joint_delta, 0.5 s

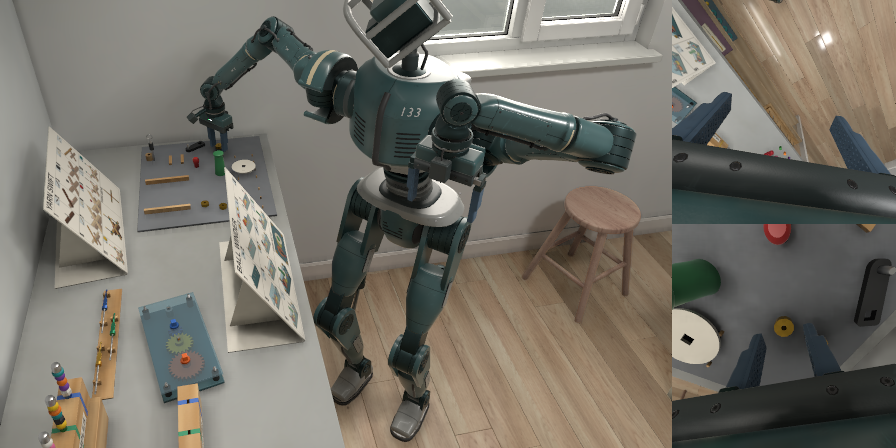R joints 78 122 -131 70 -59 46 -66, -27 -714 832, 0 0 -100, -2 -100 0, 43. L joints 139 57 -105 109 -56 107 -124, 358 260 1248, 0 0 -100, -4 100 0, 110. Torso joints 448. Base. Camera 1227 604 1932, -65 -43 -63, -57 82 2

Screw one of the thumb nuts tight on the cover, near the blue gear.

R559486444471494490402500 B500500500
